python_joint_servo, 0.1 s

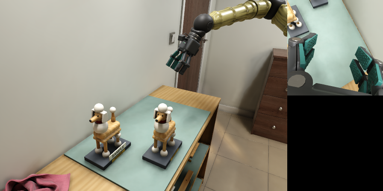R joints 163 62 21 116 106 49 18, 708 -397 291, 50 18 -85, 34 -94 0, 80. Torso joints 577. Camera 817 497 549, 4 -91 -42, -100 -5 2
arm.servo_j([2.837, 1.076, 0.367, 2.032, 1.843, 0.849, 0.311])
arm.gripper.move(0.080)
torso.move(0.577)

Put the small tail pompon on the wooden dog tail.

finish()
